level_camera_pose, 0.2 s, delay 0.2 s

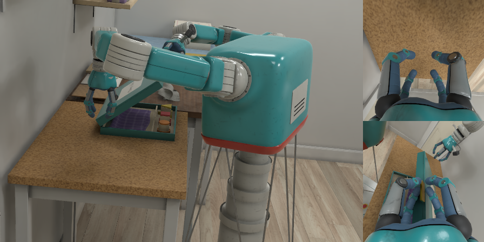R -15 416 1729, -27 39 -88, -93 12 35, 17, tips 0 -15 123, 15 0 123, 0 16 123, -16 0 124. L -189 502 1432, -1 100 0, 65 0 76, 47, tips 0 30 123, 30 0 123, 0 -30 123, -30 0 123. Base. Camera 634, 3 33 94, 100 -10 0
R496604682473539412407512535017t500500500i500500500m500500500r500500500 L453625608499600500565500576047t500500500i500500500m500500500r500500500 B500500500

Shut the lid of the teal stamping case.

R508620682466531411406493533017i501500500r501500499 L453625608499600500565501576047t500500499
